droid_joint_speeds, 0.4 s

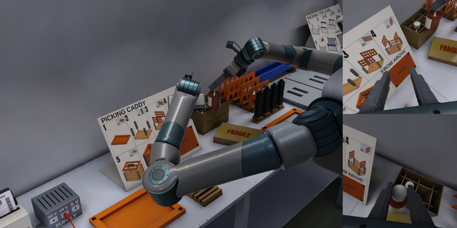R joints 73 36 -64 120 -131 90 59, 677 -119 252, 64 17 -75, 25 -97 -1, 33. L joints 61 48 -50 125 -112 76 22, 616 151 240, 47 -47 -75, -70 -72 1, 46. Torso joints 760. Base. Camera -241 1135 985, 60 -63 -49, -74 -67 -3

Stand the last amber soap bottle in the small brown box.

[-0.04, 0.03, 0.01, -0.41, -0.18, -0.06, 0.03, 0.82, -0.03, 0.07, 0.03, 0.02, 0.04, -0.03, -0.04, 0.64, 0.000, 0.000, 0.000, 0.000]
